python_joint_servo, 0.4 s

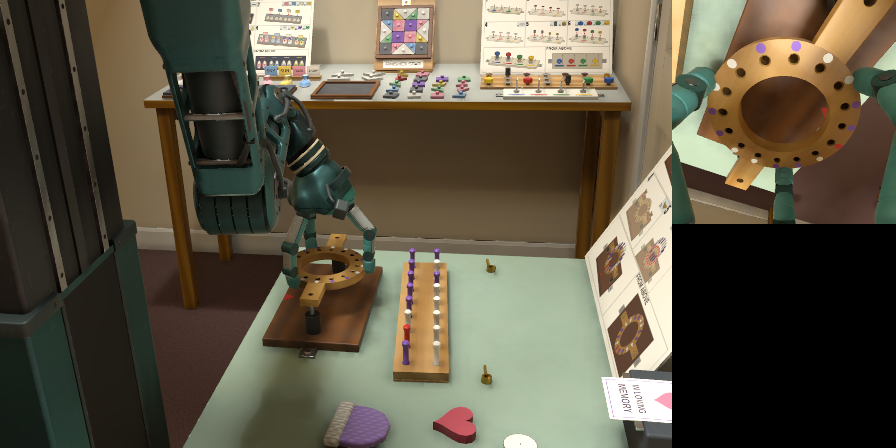R joints -98 15 87 -41 -104 -91, 95 378 78, 0 0 -100, -100 0 0, 117, tips 0 -67 154, 58 33 152, -58 33 153. Torso joints 778. Base. Camera 336 -643 595, -19 90 -40, 98 19 -5
arm.servo_j([-1.718, 0.254, 1.517, -0.716, -1.817, -1.592])
arm.gripper.move(0.117)
arm.move_thumb(0.000, -0.067, 0.154)
arm.move_index(0.058, 0.033, 0.152)
arm.move_middle(-0.058, 0.033, 0.153)
torso.move(0.778)
base.move(0.000, 0.000, 0.000)

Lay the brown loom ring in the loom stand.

arm.servo_j([-1.722, 0.254, 1.512, -0.723, -1.815, -1.585])
arm.gripper.move(0.102)
arm.move_thumb(0.000, -0.047, 0.154)
arm.move_index(0.026, 0.013, 0.150)
arm.move_middle(-0.027, 0.015, 0.151)
